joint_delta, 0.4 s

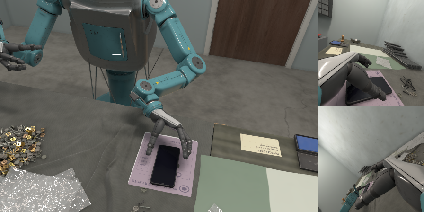R joints 46 19 -6 110 85 -57 52, 584 -79 951, -15 99 3, 99 15 2, 96, tips 15 -12 123, 21 106 124, 4 106 125. L joints 61 41 -43 91 -14 -83 143, 730 424 795, 86 12 -50, 7 -99 -13, 93, tips 15 8 124, 21 -100 125, 4 -101 125. Torso joints 107. Camera 1241 501 1396, -75 -16 -64, -24 97 4

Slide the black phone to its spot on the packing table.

R501500500501499500502500 L487488482461480530536486t500488502i500506501m500504500 T499
